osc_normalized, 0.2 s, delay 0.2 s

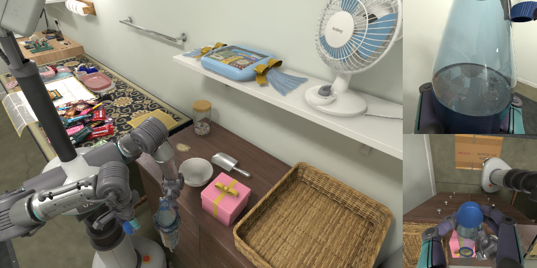R 325 31 273, 0 0 -100, -99 -15 0, 25, tips 0 -19 96, 8 18 96, -8 17 97. L 342 116 177, 68 -73 0, -73 -68 0, 30, tips 0 22 94, 8 -20 95, -8 -20 95. Camera 665 -44 807, -56 54 -63, 69 72 0

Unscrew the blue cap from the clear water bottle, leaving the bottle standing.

[0.000, 0.000, 0.000, 0.000, 0.000, 0.000, 0.76, 0.000, 0.000, 0.000, 0.000, 0.000, 0.000, 0.000, 0.000, 0.000, 0.002, 0.241, 0.167, -0.007, -0.006, 0.078, 0.63, 0.000, 0.000, 0.000, 0.000, 0.000, 0.000, 0.000, 0.000, 0.000]
